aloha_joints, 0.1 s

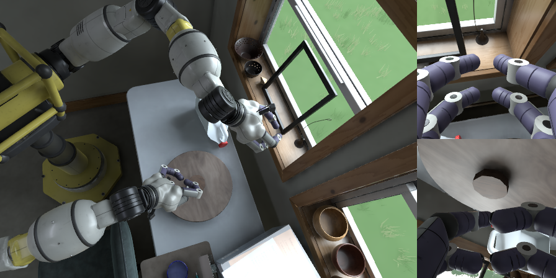R joints 102 0 -89 64 -73 55 53, 817 304 158, 17 64 -75, -96 -6 -27, 0, tips 0 0 234, 29 18 173, -29 18 173, -29 -18 173. L joints -44 143 50 75 -99 79 -12, 949 635 343, 49 53 -70, 74 -68 0, 19, tips 30 22 234, 29 -22 235, -29 -23 235, -29 22 235. Torso joints 394. Camera 968 120 1177, -20 36 -91, 76 65 9
[-0.768, 2.501, 0.876, 1.308, -1.733, 1.372, -0.211, 0.09, 0.030, 0.022, 0.234, 0.029, -0.022, 0.235, -0.029, -0.023, 0.235, -0.029, 0.022, 0.235, 1.781, 0.001, -1.554, 1.125, -1.271, 0.958, 0.931, 0.00, 0.000, 0.000, 0.234, 0.029, 0.018, 0.173, -0.029, 0.018, 0.173, -0.029, -0.018, 0.173, 0.394]

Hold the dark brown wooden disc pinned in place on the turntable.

[-0.741, 2.468, 0.822, 1.368, -1.883, 1.288, -0.214, 0.10, 0.030, 0.023, 0.234, 0.029, -0.023, 0.235, -0.029, -0.023, 0.235, -0.029, 0.023, 0.235, 1.776, -0.009, -1.562, 1.121, -1.287, 0.935, 0.942, 0.00, 0.000, 0.000, 0.234, 0.029, 0.018, 0.173, -0.029, 0.018, 0.173, -0.029, -0.018, 0.173, 0.395]
